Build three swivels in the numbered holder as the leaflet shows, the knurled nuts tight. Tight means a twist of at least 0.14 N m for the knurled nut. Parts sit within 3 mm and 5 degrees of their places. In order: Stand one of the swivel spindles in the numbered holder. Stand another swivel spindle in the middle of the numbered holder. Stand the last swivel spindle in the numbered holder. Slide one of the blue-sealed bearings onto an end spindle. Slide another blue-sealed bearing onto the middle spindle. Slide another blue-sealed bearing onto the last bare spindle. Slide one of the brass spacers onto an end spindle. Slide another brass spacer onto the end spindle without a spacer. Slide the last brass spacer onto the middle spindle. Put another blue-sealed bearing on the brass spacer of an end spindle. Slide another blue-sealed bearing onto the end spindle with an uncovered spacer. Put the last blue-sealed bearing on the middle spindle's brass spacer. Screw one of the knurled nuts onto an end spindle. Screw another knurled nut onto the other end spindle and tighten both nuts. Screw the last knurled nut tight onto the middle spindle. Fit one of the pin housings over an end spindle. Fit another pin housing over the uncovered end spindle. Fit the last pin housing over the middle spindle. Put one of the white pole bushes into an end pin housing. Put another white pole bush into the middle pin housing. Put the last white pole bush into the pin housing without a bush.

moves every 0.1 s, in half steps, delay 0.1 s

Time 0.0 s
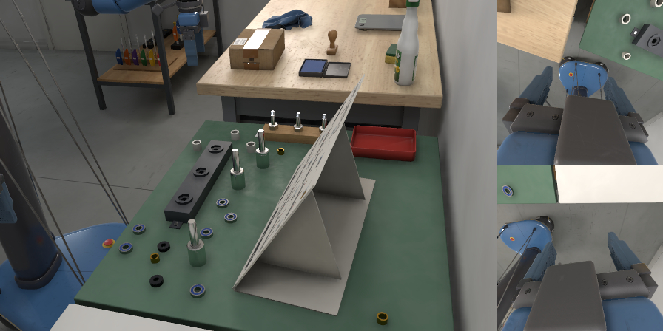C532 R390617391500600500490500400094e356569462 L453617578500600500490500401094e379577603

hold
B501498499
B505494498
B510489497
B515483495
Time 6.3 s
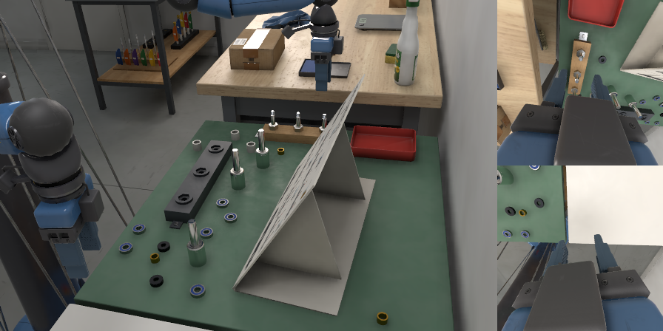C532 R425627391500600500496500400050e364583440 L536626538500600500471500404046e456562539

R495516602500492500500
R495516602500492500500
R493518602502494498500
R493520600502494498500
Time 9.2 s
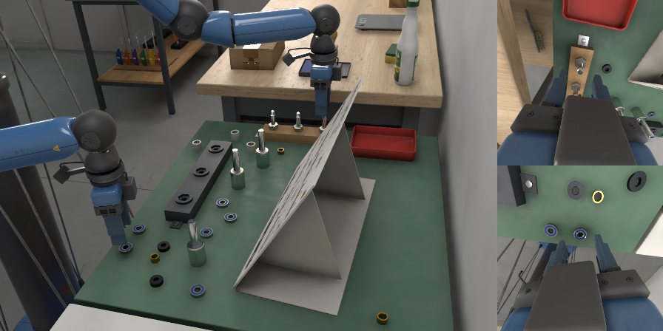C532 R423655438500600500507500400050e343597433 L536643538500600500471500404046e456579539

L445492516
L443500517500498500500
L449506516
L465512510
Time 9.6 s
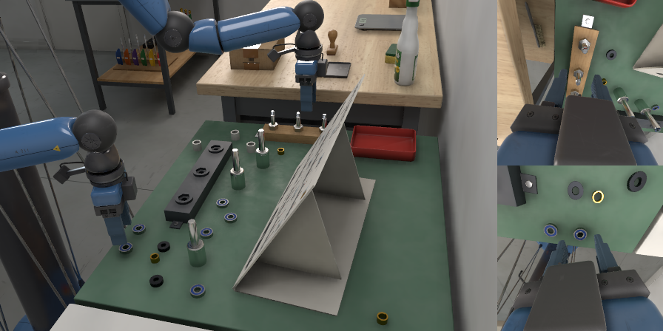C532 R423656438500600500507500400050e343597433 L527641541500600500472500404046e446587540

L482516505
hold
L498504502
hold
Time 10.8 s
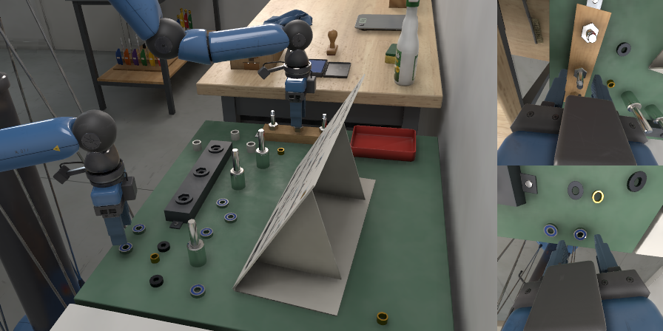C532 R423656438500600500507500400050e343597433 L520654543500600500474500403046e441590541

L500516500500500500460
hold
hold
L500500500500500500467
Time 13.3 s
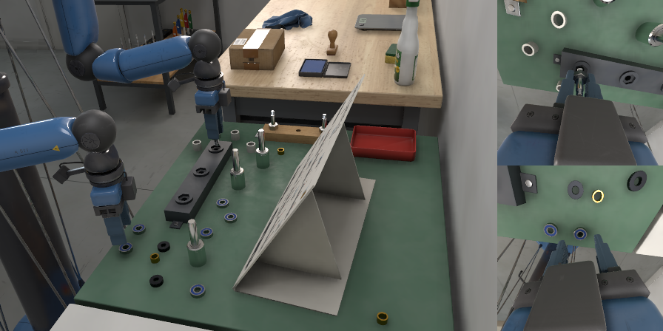C532 R422655438500600500507500400050e343597433 L465649522500600501474501403023e389601541

hold
hold
L500500500
L500504500
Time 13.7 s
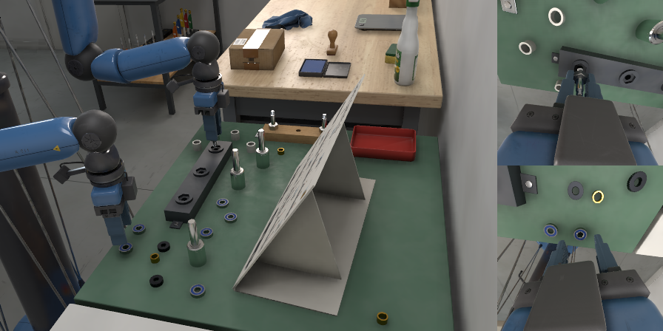C532 R423656438500600500507500400050e343597433 L465649522500600500474500403023e388601542

L500508500
L500510500
L500510500
L500508500
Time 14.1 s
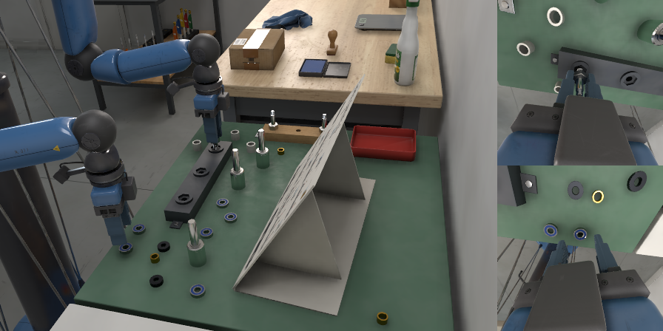C532 R422656438500600500507500400050e343597433 L465651522500600500474500403023e388601542

L500508500
L498508500
L498510500
L500510500
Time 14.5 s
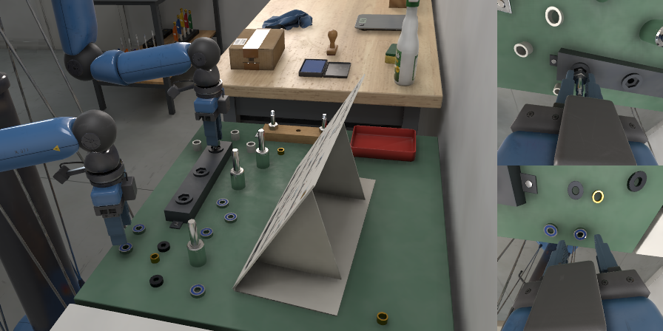C532 R422656438500600500507500400050e343597433 L465653522500600500474500403023e388601542

L500508500
L500508500
L500510500
L500508500
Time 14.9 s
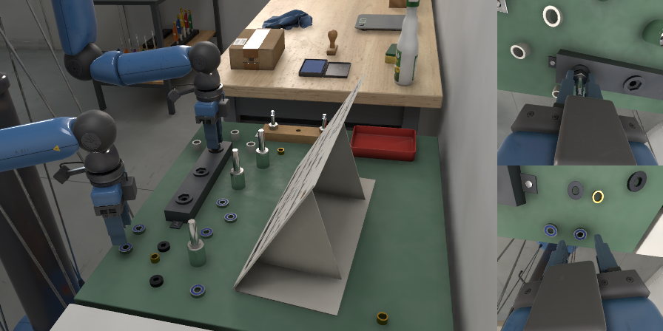C532 R422656438500600500507500400050e343597433 L465656522500600500474500403023e388601542

L500508500
hold
L500502500
hold
hold
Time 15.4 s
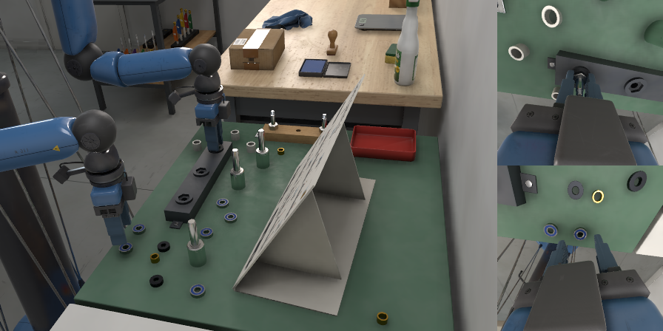C532 R422656438500600500507500400050e343597433 L465657522500600500474500403023e388601542

L500500500
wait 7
L500500500500500500510
hold
hold
hold
hold
hold
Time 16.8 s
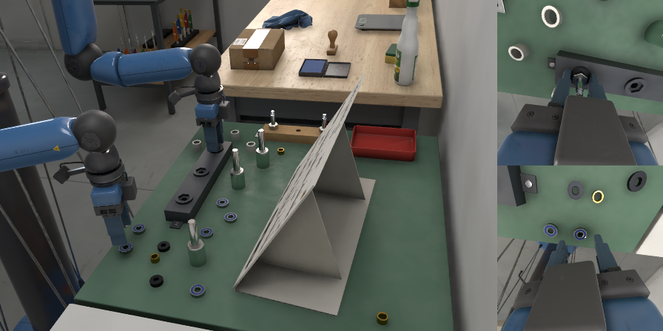C532 R422656438500600500507500400050e343597433 L465657522500600500474500403033e388601542

L500494500500500500513
L500480500
L500464500
L502450502
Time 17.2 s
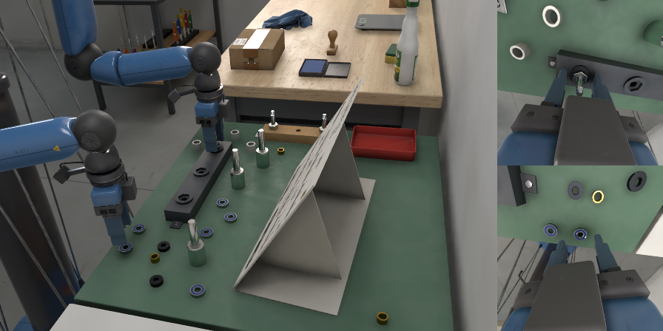C532 R422656438500600500507500400050e343597433 L465655522500600500474500403046e388601542

L510446506500502500500
L531458521
L554472536
L576484547
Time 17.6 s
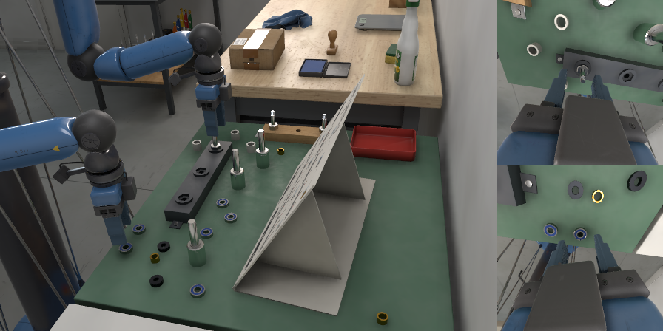C532 R422656438500600500507500400050e343597433 L468644524500600500473500404046e391601541

L588490556500502500500
L591494560
L589496560
L582500554502502500500
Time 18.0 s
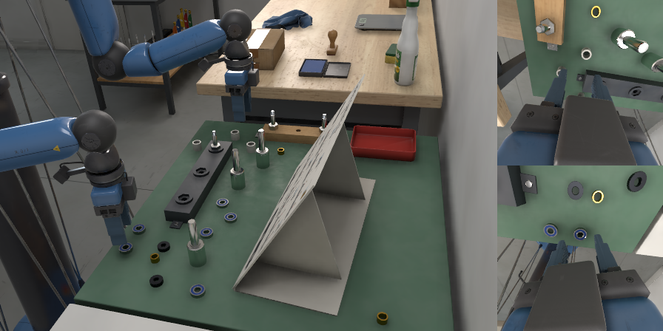C532 R423656438500600500507500400050e343597433 L486642536500600500472499404046e409600539

L570504547
L551510532
L529512519
L512506509500500498500
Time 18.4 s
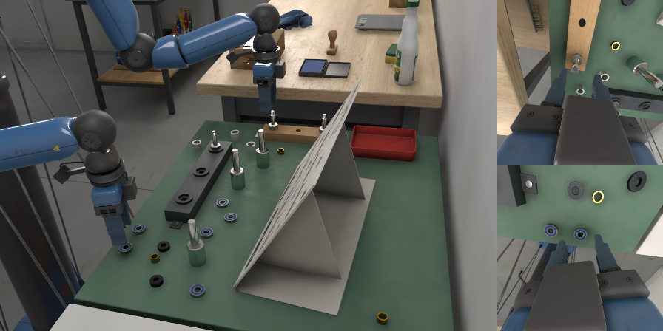C532 R423656438500600500507500400050e343597433 L502643546499600500471500404046e423597541

hold
hold
hold
L500512500
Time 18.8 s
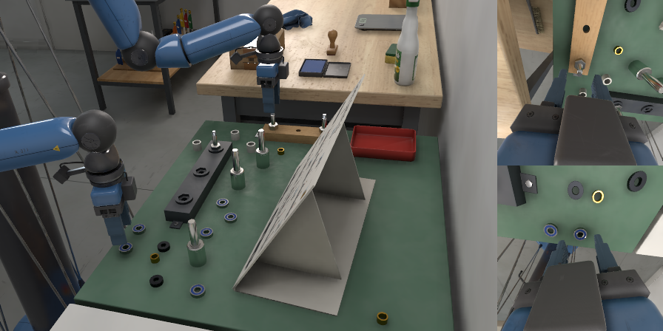C532 R422656438500600500507500400050e343597433 L503644547500600500471500404046e424597542

L502524500
L502538500
L502546500
L500544500
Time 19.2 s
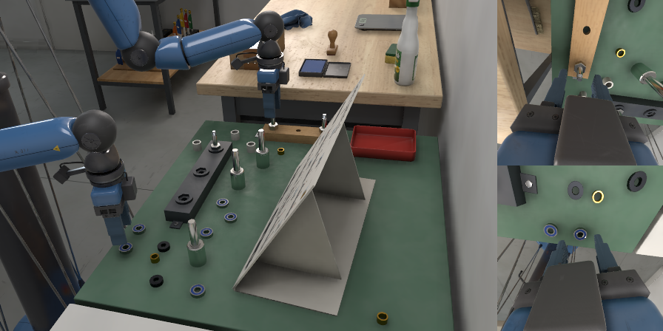C532 R422656438500600500507500400050e343597433 L504649547500600500471500404046e424597541

L500536500500500500460
L500526500500500500460
L500514500500500498460
L500506500
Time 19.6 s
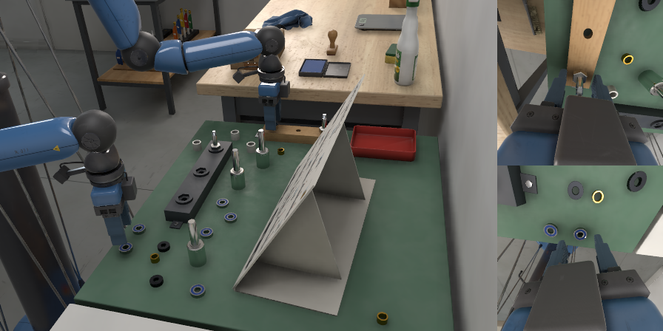C532 R422656438500600500507500400050e343597433 L504657547500600500471500404046e424597541

L500502500500500500460
L498500500500500500470
hold
hold
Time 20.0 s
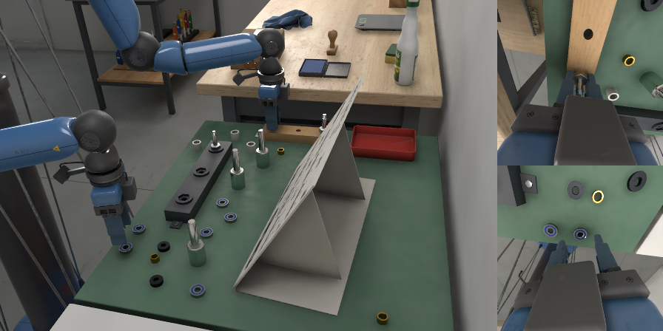C532 R422656438500600500507500400050e343597433 L504658547500600500471500404023e424597541

hold
L500480500
L500462498
L496454496
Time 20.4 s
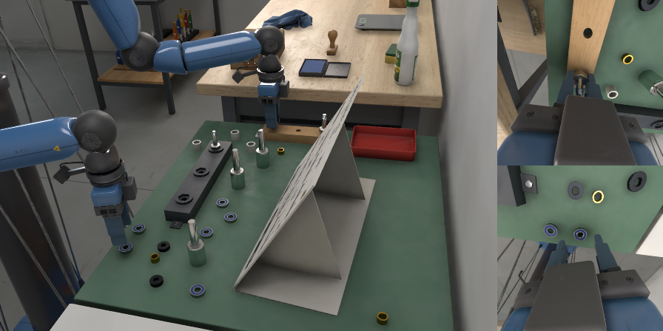C532 R423656438500600500507500400050e343597433 L504655547500600500471500404023e424597541

L488454489
L471464469
L454478448
L441490433
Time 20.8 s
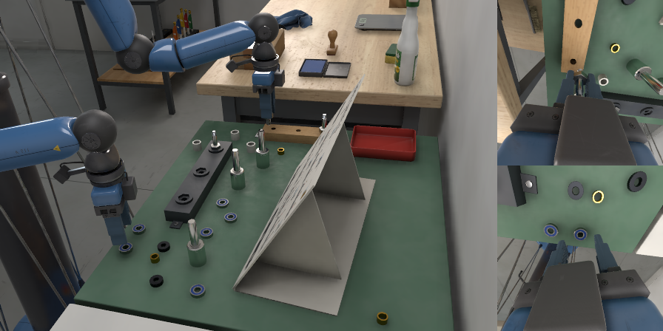C532 R423656438500600500507500400050e343597433 L500647544500600500471500404023e421598540

L433496425
L430498421
L429500421500498502500
L429502421
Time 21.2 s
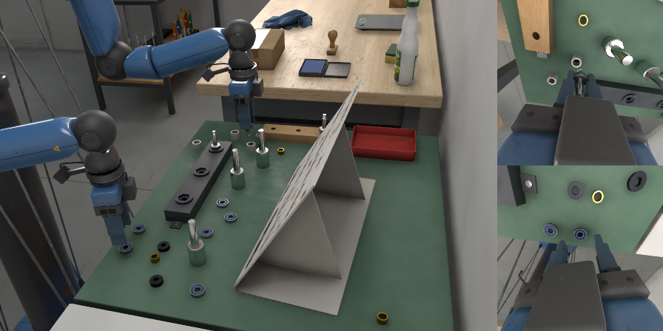C532 R422656438500600500507500400050e343597433 L484646526501600501471501404023e408600538

L430502421
L430504421
L432506421498498500500
L437508429
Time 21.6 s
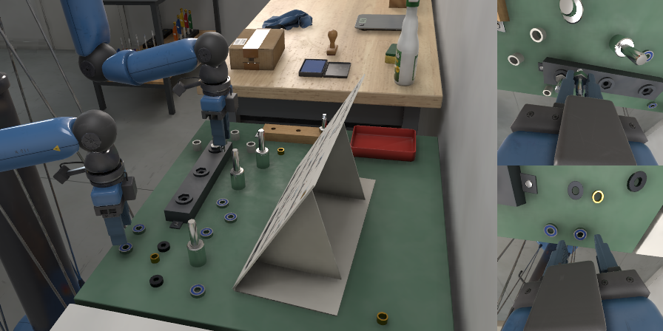C532 R422656438500600500507500400050e343597433 L469647508500600501472501404023e397601539

L445510437
L460512454
L477512473
L491510488
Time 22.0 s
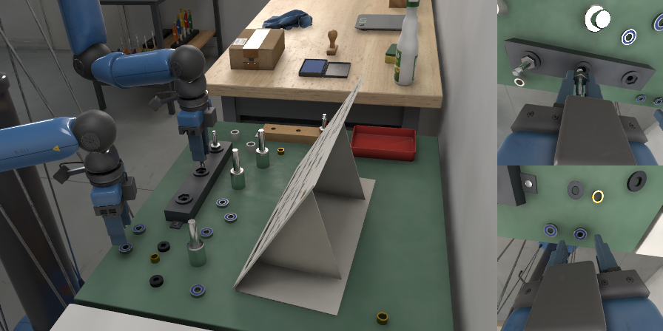C532 R422656438500600500507500400050e343597433 L459649497501600501473501404023e393601542

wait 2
L500498500
hold
L500502500
L500508500
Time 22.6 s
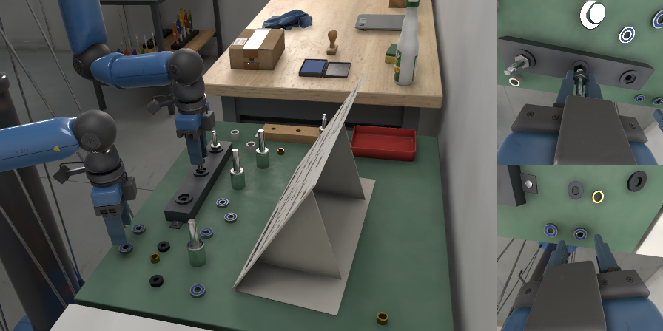C532 R422656438500600500507500400050e343597433 L458650496500600500473500404023e393601542

L500510500
L500508500
L500508500
L500508500
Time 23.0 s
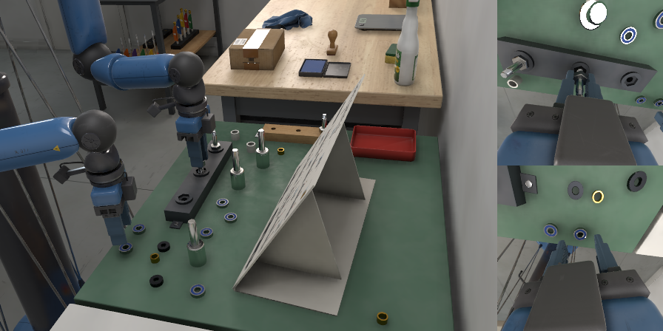C532 R422656438500600500507500400050e343597433 L458652496500600500473500404023e393601542

L498508500
L498508500
L500510500
L500510500
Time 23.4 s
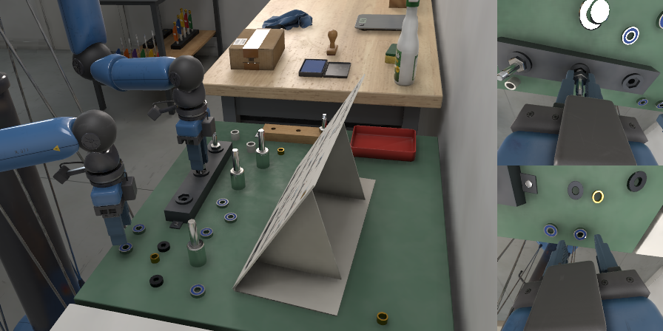C532 R422656438500600500507500400050e343597433 L457654496500600500473500404023e393601542

L500508500
L500508500
L500508500
L500508500
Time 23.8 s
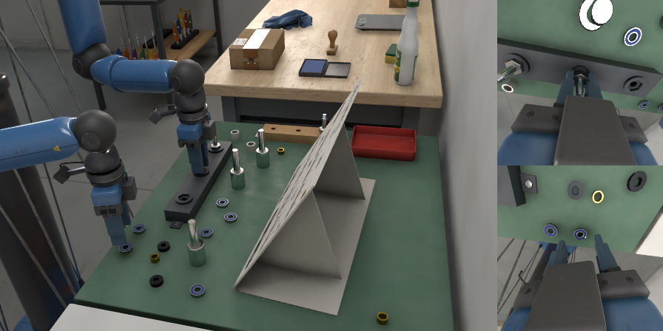C532 R422656438500600500507500400050e343597433 L458656496500600500473500404023e393601542

L500506500
hold
hold
L500502500500500500510
hold
